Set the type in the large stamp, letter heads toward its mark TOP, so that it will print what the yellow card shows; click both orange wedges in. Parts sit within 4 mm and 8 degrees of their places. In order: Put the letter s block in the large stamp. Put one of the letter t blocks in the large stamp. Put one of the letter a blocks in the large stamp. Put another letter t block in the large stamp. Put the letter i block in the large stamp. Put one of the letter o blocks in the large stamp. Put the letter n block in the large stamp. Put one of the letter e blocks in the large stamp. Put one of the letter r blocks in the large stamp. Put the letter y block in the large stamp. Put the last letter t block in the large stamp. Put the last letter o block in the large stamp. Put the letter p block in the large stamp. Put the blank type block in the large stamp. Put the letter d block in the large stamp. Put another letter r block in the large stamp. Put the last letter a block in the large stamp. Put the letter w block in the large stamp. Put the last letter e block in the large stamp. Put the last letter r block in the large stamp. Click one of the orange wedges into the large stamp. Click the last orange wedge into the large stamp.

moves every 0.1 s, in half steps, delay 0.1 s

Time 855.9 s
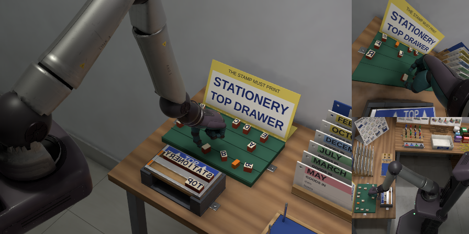C543 R514761513500600500580500560018t515524624i516571625m506544574r490541566l478539559e475624487

hold
hold
hold
R501508498
R501516498
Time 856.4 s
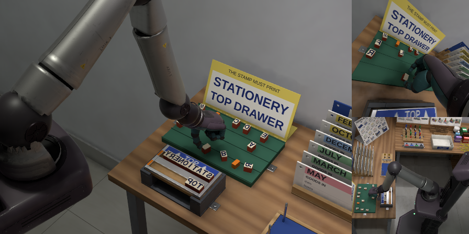C543 R514762513500600500580500560018t515524624i516571625m506544574r490541566l478539559e475625487

R501522498
R499520497
R499514497
hold
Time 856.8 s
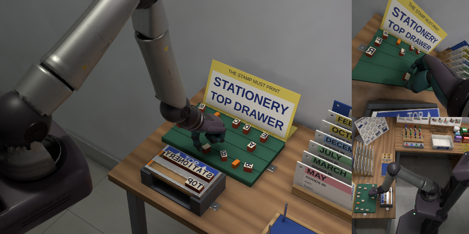C543 R514765513500600500580500560018t515524624i516571625m506544574r490541566l478539559e476628489

hold
hold
hold
R499500497t500504500i499497500
R499502496
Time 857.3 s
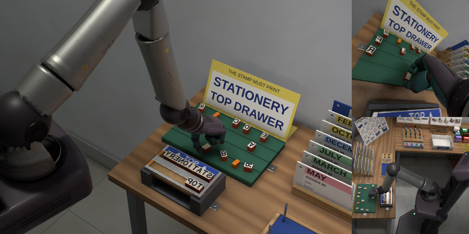C543 R514766513500600500580500560018t515524624i516571625m506544574r490541566l478539559e476629489

Rt500504500i499497500
R501500498t500504500i500496500
R501492498i500496500
R501484498t500503500i500496500
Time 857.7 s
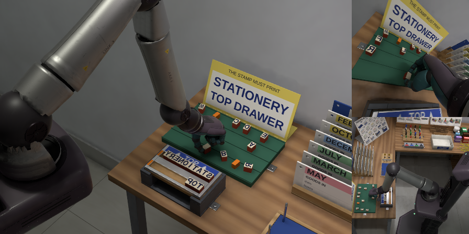C543 R514767512500600500580500560011t515529624i515567625m506544574r490541566l478539559e477629489

R499468497t500503500i500496500
R497454495t500501500i500498500
R495440488500496500500t501508498i502492498m500500498r500500499l501500499
R489434475500494500500t501514495i502486495m500500497r500500497l501500497
